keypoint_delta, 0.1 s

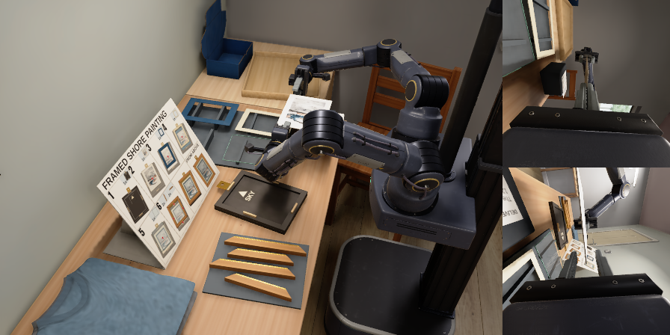R 166 908 1483, -31 0 -95, 0 -100 0, 35. L 126 909 1284, 29 0 96, 0 -100 0, 1. Base. Camera 1080, 1 65 76, 100 -1 0

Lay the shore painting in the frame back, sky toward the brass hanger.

R513496522498500501498500501 L504500487486507505486498504 B500500500
